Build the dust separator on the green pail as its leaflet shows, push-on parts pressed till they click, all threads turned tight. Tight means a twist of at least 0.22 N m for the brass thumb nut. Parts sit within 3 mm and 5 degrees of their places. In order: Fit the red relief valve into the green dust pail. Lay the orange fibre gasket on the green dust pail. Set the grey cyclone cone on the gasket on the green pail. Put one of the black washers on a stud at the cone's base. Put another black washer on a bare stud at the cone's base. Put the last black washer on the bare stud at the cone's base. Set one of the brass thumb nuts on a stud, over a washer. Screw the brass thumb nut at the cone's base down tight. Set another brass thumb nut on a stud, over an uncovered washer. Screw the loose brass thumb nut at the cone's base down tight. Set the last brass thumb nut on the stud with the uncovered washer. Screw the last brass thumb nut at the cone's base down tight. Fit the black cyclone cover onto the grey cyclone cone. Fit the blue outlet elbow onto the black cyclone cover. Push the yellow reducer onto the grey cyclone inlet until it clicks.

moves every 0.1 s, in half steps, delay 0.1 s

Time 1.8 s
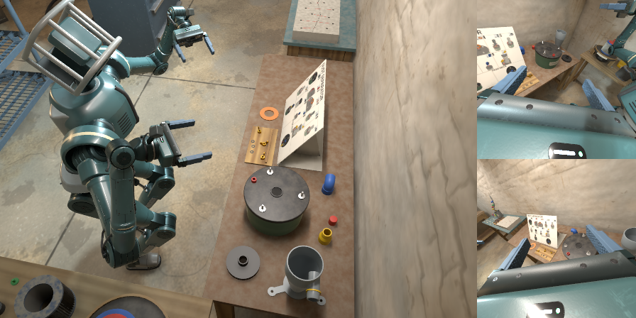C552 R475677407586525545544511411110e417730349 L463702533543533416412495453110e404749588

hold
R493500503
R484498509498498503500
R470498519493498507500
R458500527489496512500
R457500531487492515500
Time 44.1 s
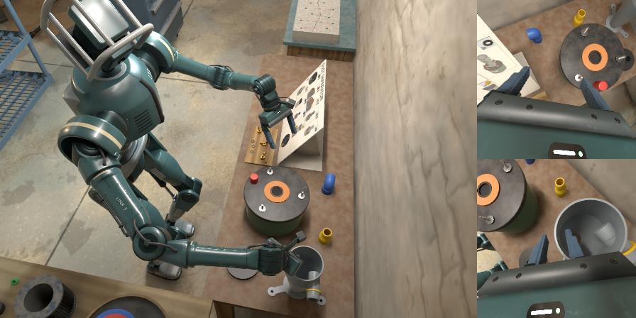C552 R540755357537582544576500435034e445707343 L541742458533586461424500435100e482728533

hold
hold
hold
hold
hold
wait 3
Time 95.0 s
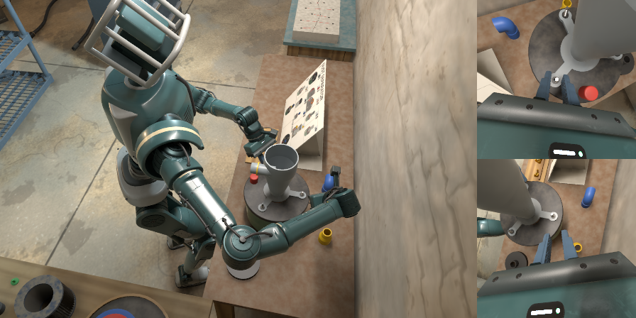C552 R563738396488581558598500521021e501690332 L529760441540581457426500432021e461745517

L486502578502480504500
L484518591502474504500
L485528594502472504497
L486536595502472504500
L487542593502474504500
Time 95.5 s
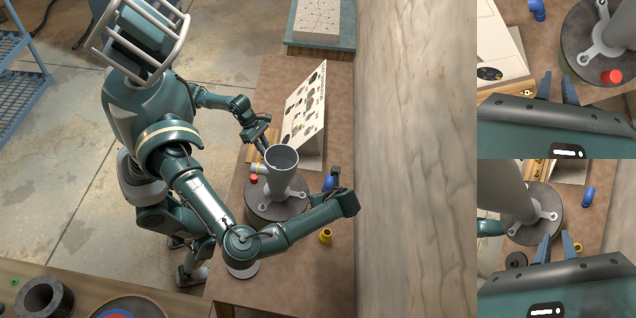C552 R563738396488581558598500521021e501689332 L525762462545583466441499419018e452747528

L490550590502474504500
L490552585504472505500e446508526
L491556584504472505500e448508520
L494558580502472504500
L496558577502474504500
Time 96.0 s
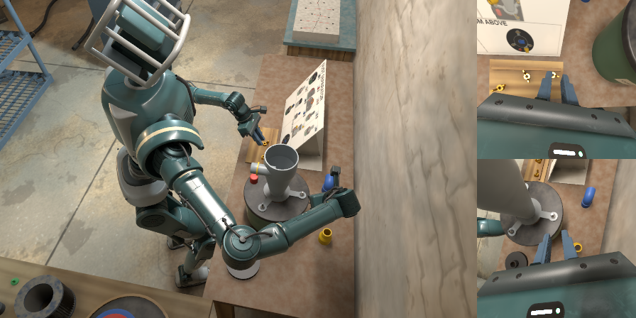C552 R563738396488581558598500521021e501690332 L522775486548585481464499407018e437749538

L498554567502478504500
L499540548501484503500
L500526532502490501500
L500512514
L501504503
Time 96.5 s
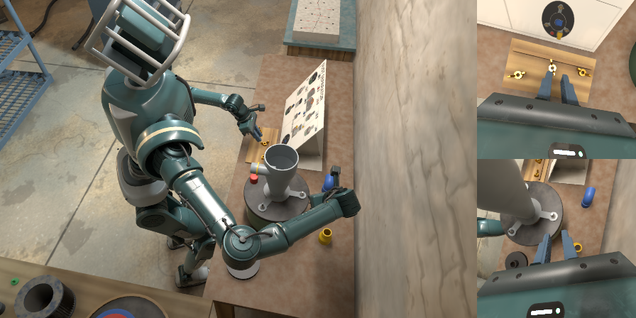C552 R563738396488581558598500521021e501690332 L522788502548587490481500402018e429749541

hold
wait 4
L500498500
hold
hold
hold
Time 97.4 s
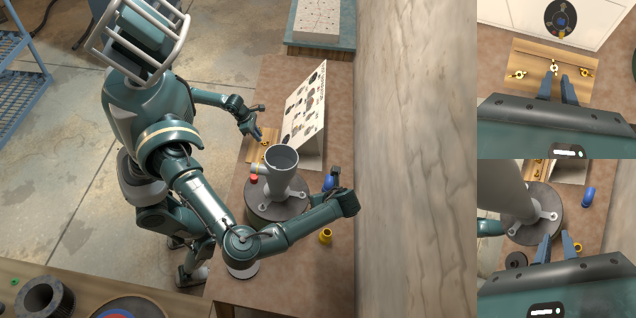C552 R563738396488581558598500521021e501690332 L522788502548587491481500402018e429749541

L504508498
L509518497
L515530496
L515534496
L508526498500502500500
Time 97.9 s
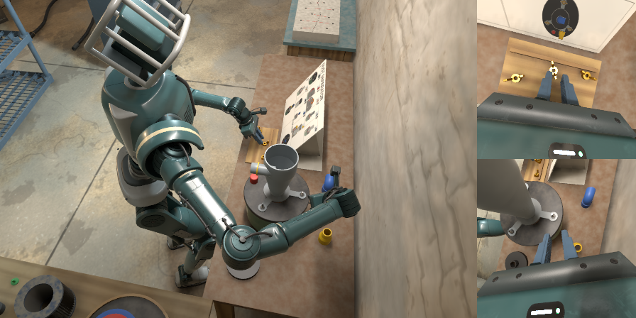C552 R563738396488581558598500521021e501690332 L524793501548587491481500402018e430749539

L506514499
L503506499
hold
hold
L499500502500500500482
hold
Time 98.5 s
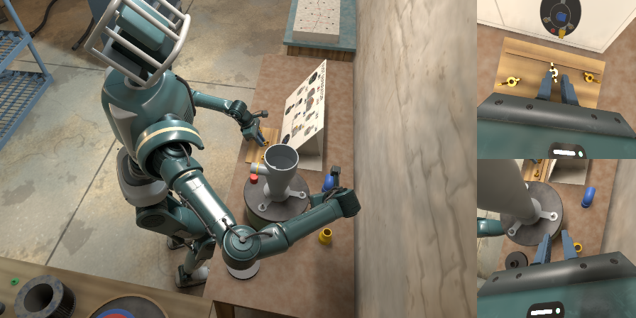C552 R563738396488581558598500521021e501690332 L525795501548587490480500402018e431750538

L500500500
hold
hold
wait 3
L500494500
L499486497
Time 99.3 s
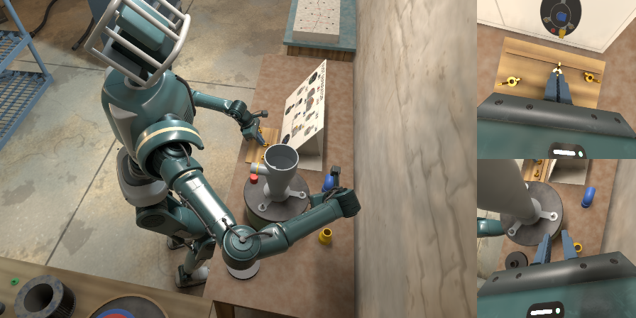C552 R563738396488581558598500521021e501690332 L525795501548587490480500402003e431750538

L498472492500502500500
L496458481500506500500
L496446463500510500500
L496438449500514500500
L495436436500518500500
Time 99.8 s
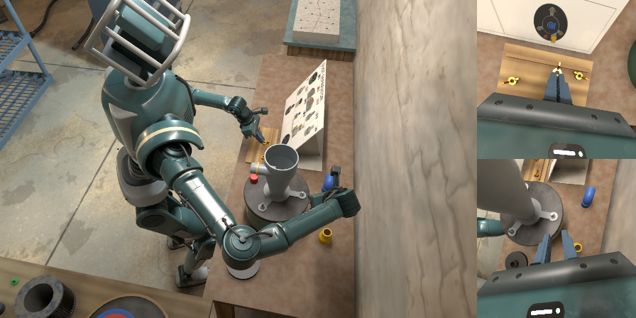C552 R563738396488581558598500521021e501690332 L524787497548587488476500403003e433749539

L492436429500520500500
L492438427500520500500
L493442425500520500500
L493446422500522500500
L492448419500522500500e556488471
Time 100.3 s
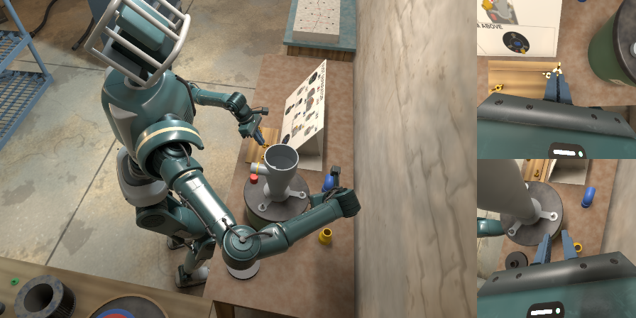C552 R563738396488581558598500521021e501690332 L523770478545587480459500409003e444748534

L491452417499520502500e561480474
L490456416499520502500e565472476
L491464421500518500500e561470478
L492472429500516500500e548478472
L494482448500512500500e533484476
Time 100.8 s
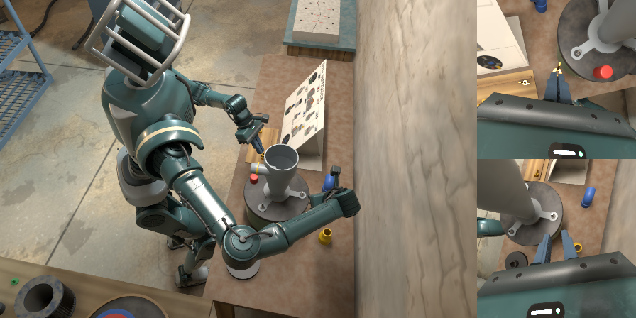C552 R563738396488581558598500521021e501690332 L520757456541587472443500418003e460743526

L495490468500508500500e522488489
L499496484e511492498
hold
hold
hold
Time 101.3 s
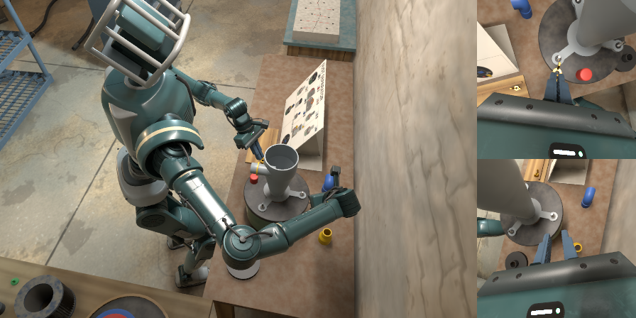C552 R563738396488581558598500521021e501689332 L519754448539587470438500422003e465740523

hold
hold
L501500503
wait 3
L504500498
L509500494
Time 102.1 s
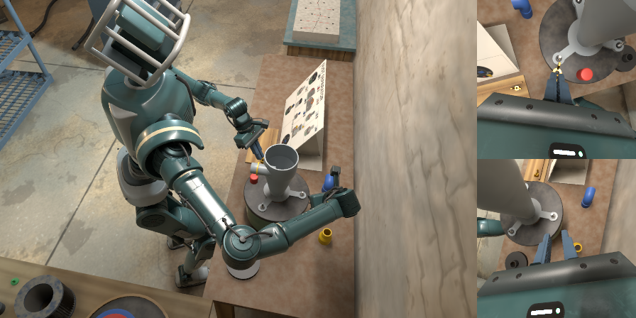C552 R563738396488581558598500521021e501689332 L520754448539587470438500422003e465740523

L513500487
L517500485
L521500483
L521500483
L518500484
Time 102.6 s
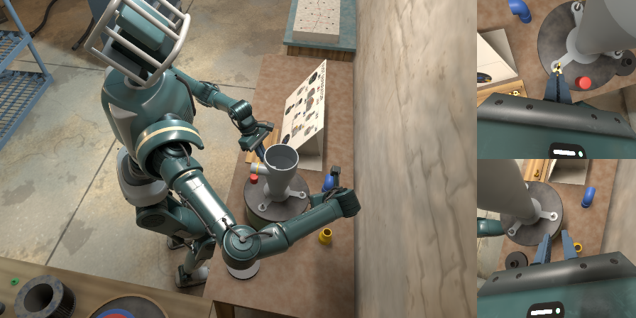C552 R563738396488581558598500521021e501689332 L524754445539587470438500422003e468739520

L513502487
L507506493
L504508498
L502512501
L500514500
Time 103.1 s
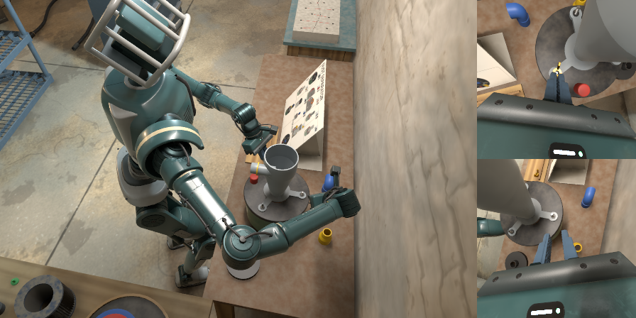C552 R563738396488581558598500521021e501689332 L527756442539587470438500422003e469738518

L500514500
L500514500
L500512500
L500506500
L500504500
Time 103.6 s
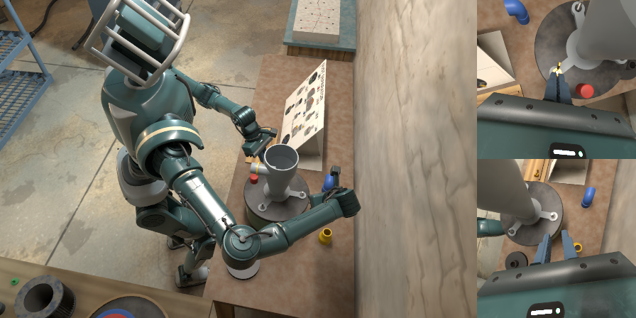C552 R563738396488581558598500521021e501689332 L526759442539587469438500422003e468739518

hold
hold
L500502500
L500500500500500500540
L500500500500500500540
L500500500500500500536
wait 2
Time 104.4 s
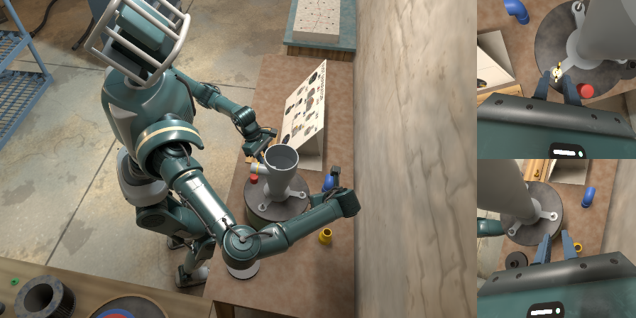C552 R563738396488581558598500521021e501689332 L526759442539587470438500422030e468739518

hold
L501498498498500499500
L506498499495504497500
L509496497495508494500
L515496496491510489500
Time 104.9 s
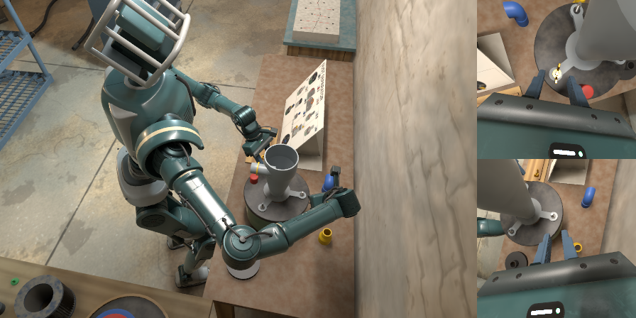C552 R563738396488581558598500521021e501689332 L527759442540586467436500423044e468739519

L519494494489514485500
L517494497489514488500
L511496498491510492500
L498498506
L488500514
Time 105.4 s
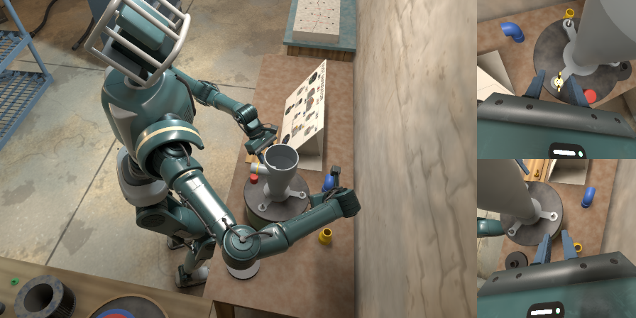C552 R563738396488581558598500521021e501689332 L531757441544578456429500430044e466740523

L486500527498500499500
L494500534
L506500533
L521500526
L532500517
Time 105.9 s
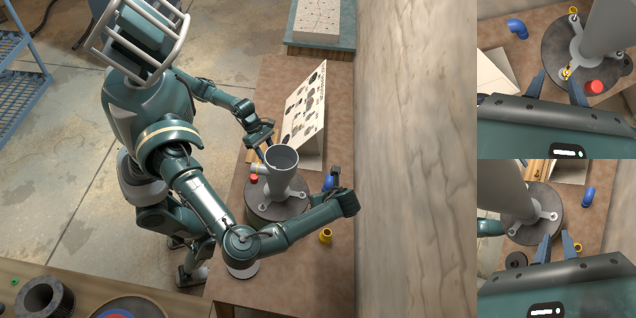C552 R563738396488581558598500521021e501689332 L530757448544577455429500430044e462740529

L540500505
L538502487
L534502472
L520504463
L508506460
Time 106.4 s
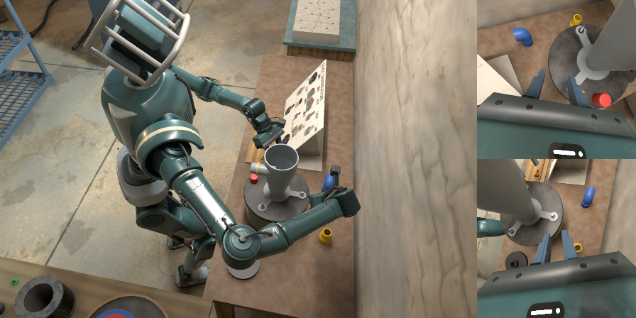C552 R562738396488581558598500521021e501689332 L539757446544577454429499430044e467737526

L494506462e504508469
L480500469e496512478
L468500483
L460500495
L462502513
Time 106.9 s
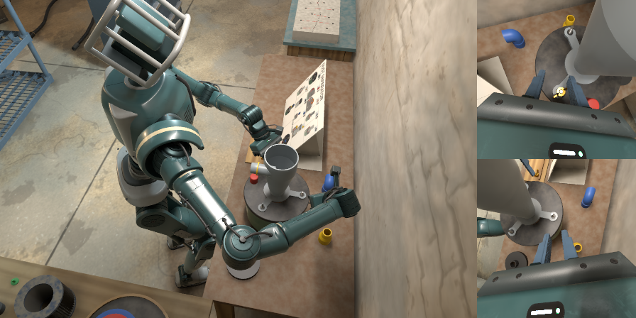C552 R563738396488581558598500521021e501689332 L535757439545577455429500430044e468739520

L466502525
L476504535
L492504540
L508500537
L523498530
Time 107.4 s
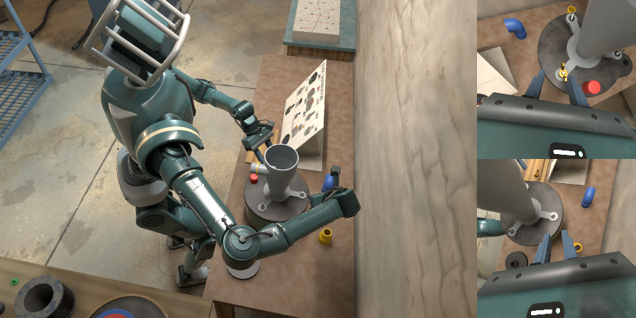C552 R563738396488581558598500521021e501689332 L529758447544577455429500430044e462741527

L535498516
L541500504
L539502485
L532502474
L521504466
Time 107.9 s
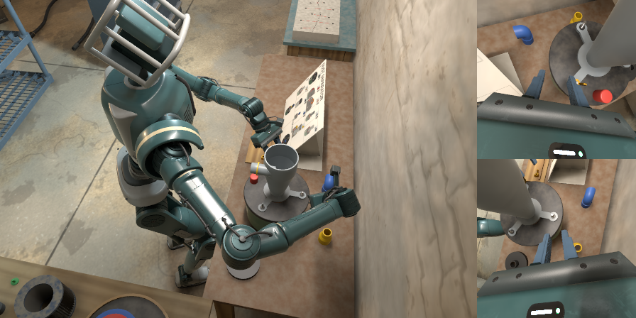C552 R563738396488581558598500521021e501689332 L538757448544577455429499430044e466738527

L510504461
L494504462
L480502469
L468500483
L461500493
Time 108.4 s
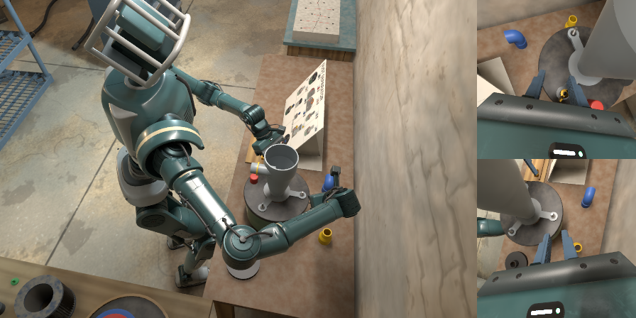C552 R563738396488581558598500521021e501689332 L537758440544578455429500430044e469738521

L460502512
L466502525
L478504536
L492504540
L508500537
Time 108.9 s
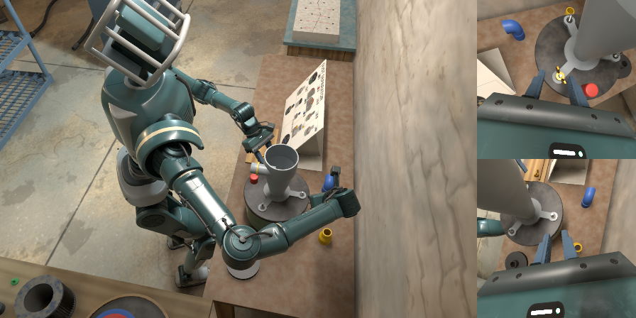C552 R563738396488581558598500521021e501689332 L529758445544577455429500430044e463740526

L523498530
L534498518
L540500505
L539502485
L534502472
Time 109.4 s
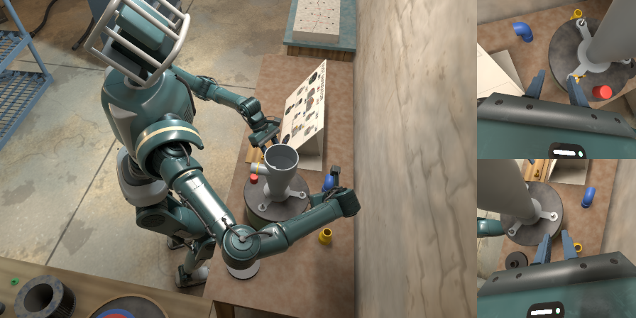C552 R562738396488581558598500521021e501689332 L536758450544577455429500430044e464738529

L520504463
L510506461
L494506462
L480500469e496512478
L466498482
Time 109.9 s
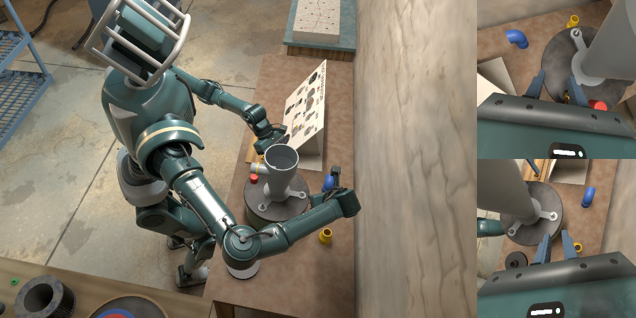C552 R563738396488581558598500521021e501690332 L538758441544578455429500430044e469737522

L460500495500500500500
L462502513
L468502526
L478504536
L490504539
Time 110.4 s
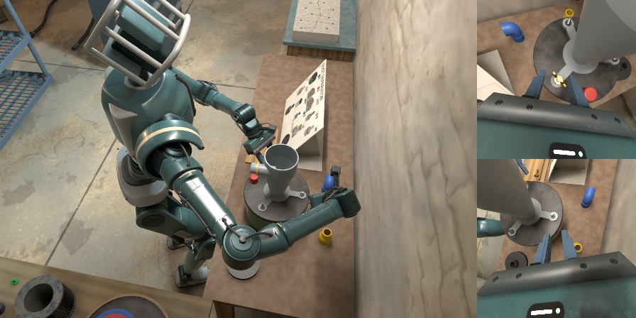C552 R563738396488581558598500521021e501690332 L529758443544577455429500430044e464740524

L508500537
L523498530
L534498518
L540500505
L539502485
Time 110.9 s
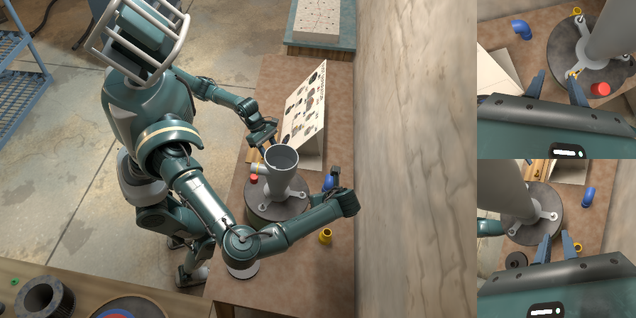C552 R563738396488581558598500521021e501690332 L533758450544578455429500430044e463739530

L535502473
L522504464
L510506461
L494504462
L480500469
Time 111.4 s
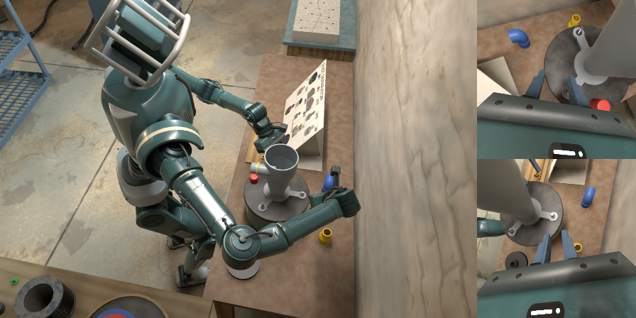C552 R563738396488581558598500521021e501690332 L539759442544578455429500430044e469737523

L468500483
L460500495
L462502513
L467502524
L479504527
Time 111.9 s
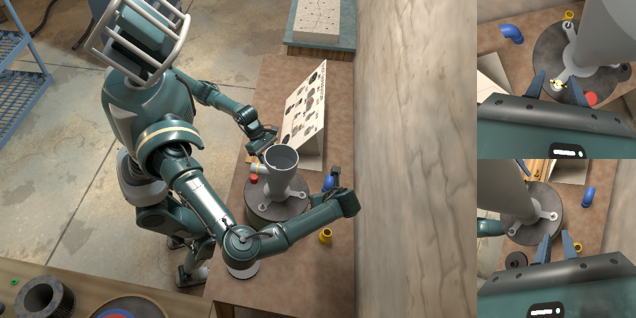C552 R563738396488581558598500521021e501690332 L531758441545577455429500430044e466740523

L490502525
L499500516
hold
hold
hold
